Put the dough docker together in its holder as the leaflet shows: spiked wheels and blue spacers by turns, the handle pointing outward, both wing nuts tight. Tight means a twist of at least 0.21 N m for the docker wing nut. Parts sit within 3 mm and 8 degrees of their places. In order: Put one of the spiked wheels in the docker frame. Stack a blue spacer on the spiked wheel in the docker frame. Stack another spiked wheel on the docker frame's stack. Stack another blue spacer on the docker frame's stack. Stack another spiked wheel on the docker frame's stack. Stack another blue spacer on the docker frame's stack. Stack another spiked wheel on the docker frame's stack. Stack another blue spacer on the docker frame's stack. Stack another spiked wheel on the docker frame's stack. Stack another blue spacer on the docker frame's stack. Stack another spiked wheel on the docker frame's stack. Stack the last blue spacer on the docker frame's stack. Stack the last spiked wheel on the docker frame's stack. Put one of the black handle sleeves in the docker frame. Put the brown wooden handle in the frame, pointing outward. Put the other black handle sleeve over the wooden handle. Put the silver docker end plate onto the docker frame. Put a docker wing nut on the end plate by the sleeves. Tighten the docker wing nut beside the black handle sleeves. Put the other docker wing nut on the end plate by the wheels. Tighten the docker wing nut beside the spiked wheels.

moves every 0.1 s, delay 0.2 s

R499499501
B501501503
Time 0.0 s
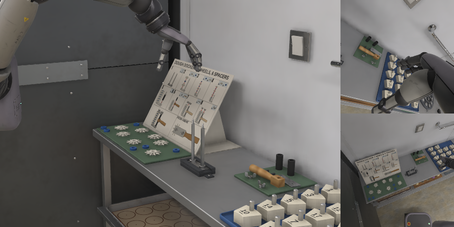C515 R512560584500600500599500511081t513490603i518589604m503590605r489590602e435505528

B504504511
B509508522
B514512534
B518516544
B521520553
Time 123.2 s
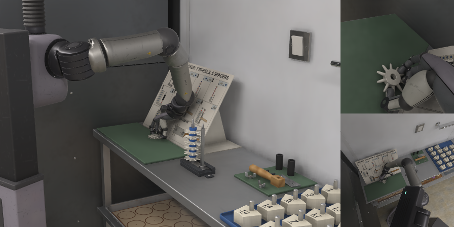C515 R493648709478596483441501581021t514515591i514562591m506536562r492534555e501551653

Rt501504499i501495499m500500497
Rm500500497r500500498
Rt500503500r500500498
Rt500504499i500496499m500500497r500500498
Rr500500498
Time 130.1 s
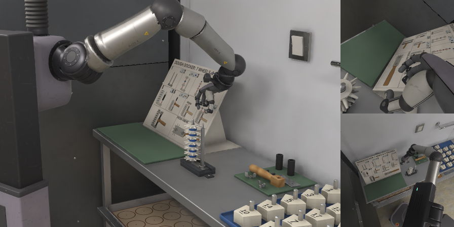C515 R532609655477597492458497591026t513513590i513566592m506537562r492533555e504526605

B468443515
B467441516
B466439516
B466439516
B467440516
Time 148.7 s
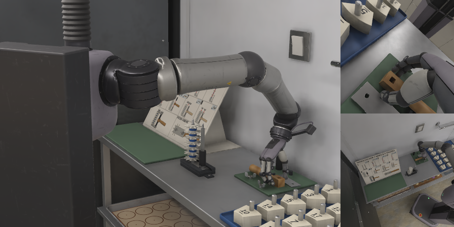C515 R583643595522597487414513451040t513513604i520566605m506565605r491534555e554558567

hold
Ri500495500m500495500
Rt500504500i500495500m500495500
Rt500504500i500495500m500495500
Ri500495500m500495500
Rt500504500i500495500m500495500
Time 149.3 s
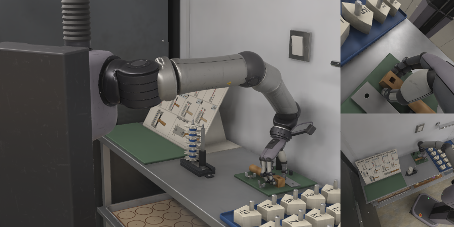C515 R583643595522597487414513450027t513519604i520559605m506559605r491534555e554558567

Rt500504500i500495500m500495500
Rt500499500i500497500m499500500
Rt500511498i499496499m499495498r500500499
Rt502522493i498492497m499491496r500500497
Rt503530488i498488495m500487494
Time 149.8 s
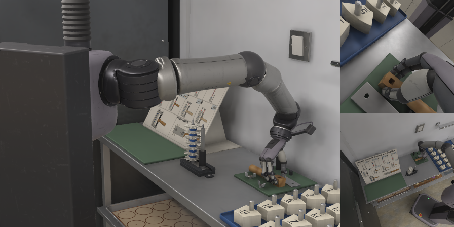C515 R583643595522597487414513450022t513520605i520554606m506555606r491534555e554558567

Rt503527489i498487495
Rt503527490i498485495m499485494r500500498
Rr500500498
Rr500500498
Rt502527489r500500498
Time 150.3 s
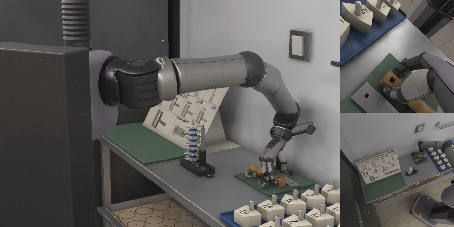C515 R583643595522597487414513450019t513523604i519554605m505554605r491534552e554558567

hold
R499497500r500501498
R498487501
R496476501500498499500
R489470504500484500500r500501498
R481471507500467500500
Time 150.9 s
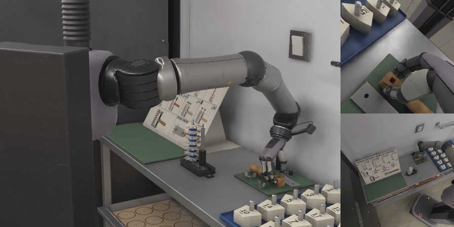C515 R583642595522597487414513450018t513523604i519554605m504554606r491535549e554557567

R474474511499452501500
R469476513499445501500
R468477514498442501500
R468477514498441500500
R468478514499441500500
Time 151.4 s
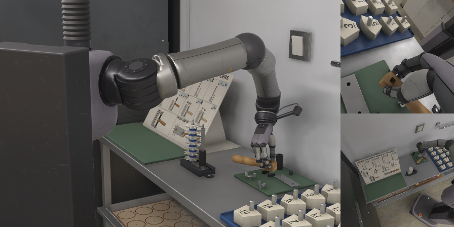C515 R576631599526597498445513418018t513523604i519554605m504554606r491536547e553545565

R468478514499441500500
R468478514498441501500
R468477515498441500500
R468477515498441500500t501527489m500486493
R468478515499441500500
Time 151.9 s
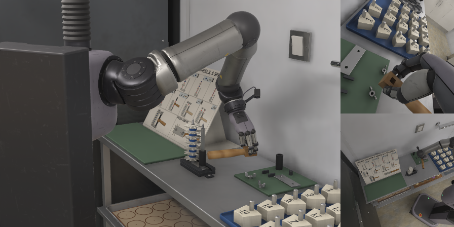C515 R563622605519597516525511404018t513523604i519554605m504554606r491536547e549532563

R468478515499441500500
R469478515500441499500
R469478516500441499500
R469478516500441499500
R469478517500441499500
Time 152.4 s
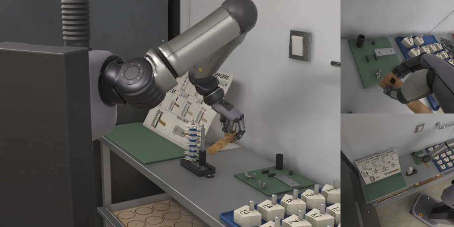C515 R550613612502597524589509455018t512523604i519554605m504554606r491536547e546523555

R470479516500443498500
R474481514500452499500
R480485511500463499500
R487491507500477499500
hold
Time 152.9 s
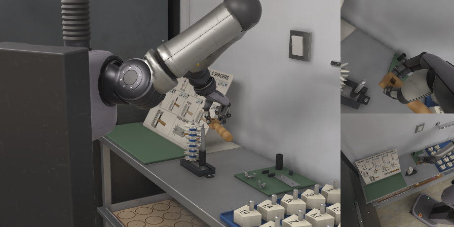C515 R539606617487597519596508527018t512523604i519554605m504554606r491536547e546521543

hold
hold
hold
R495499508498502499500
R491500516496503498500
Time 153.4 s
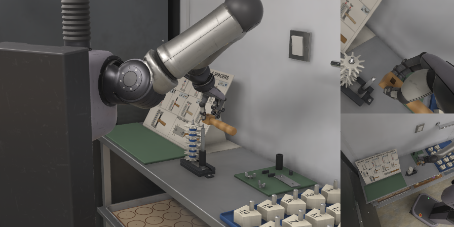C515 R535603620483597515585507552018t512523604i519554605m504554606r491536547e546521540

R489504519495503498500
R489508516496502499500
R493512509
R496513504499501500500
R498510501
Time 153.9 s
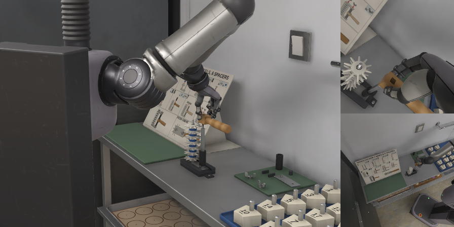C515 R532604625485598511587508549018t512523604i519554605m504554606r491536547e543518549

hold
hold
hold
hold
R499500499
R499502499500500499500
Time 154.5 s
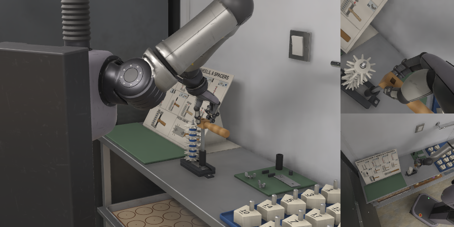C515 R531608625485598510587508548018t512523604i519554605m504554606r491536547e543519553

R499504499e502504502
R499506500e503505503
Rt502526490m500485492
hold
hold
hold
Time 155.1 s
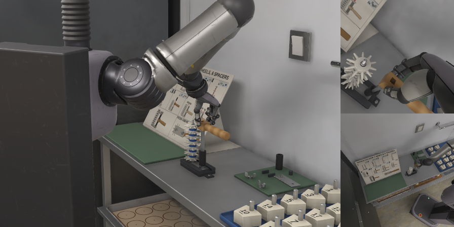C515 R532610625486598510587507548018t512523604i519554605m504554606r491536547e544520554

R499511500
R499523500
R499536500500500501500
R499542500
R499537500
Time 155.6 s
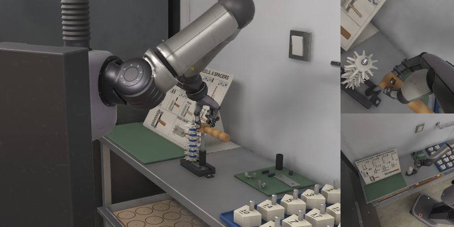C515 R532613625486598511587507548018t512523604i519554605m505554605r491536547e544521556

R499527499
R499514500
hold
R499501500
hold
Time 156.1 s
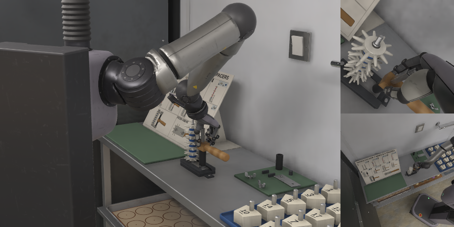C515 R532626625485598511587508548018t512523604i519554605m505554605r491536547e546529563

hold
Rt501514496i500493498m500492497
R499498500t499500500i500499500m500499500
Rt500499500i500502500m500501500
R499496500t500498500i499503500m500503500
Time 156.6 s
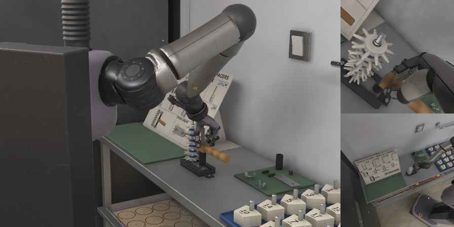C515 R532627625485598511587508548019t512522604i519554605m505554606r491536547e547529564

R498489500t500497500i499504500m500504500
R500480498t500494500i500508500m500508500r500499502
R508472490500501500500t501494500r500498505e501487472
R519471483500504500500t501496500i501505500r500498506e504488460
R538482485500516499500t501499500r501499505e506496469
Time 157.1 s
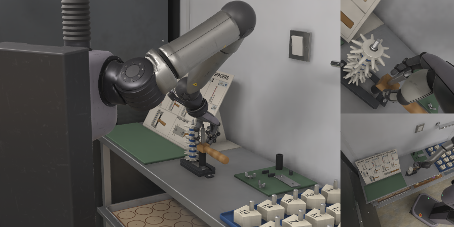C515 R532624625485598511587508548029t511518605i518559606m505559606r491536547e546527562

R557495494501528498500r500500504
R570507503501538497500r500500503
R576513508500542496500r500500502
R578514510500543496500
R578514510500543496500
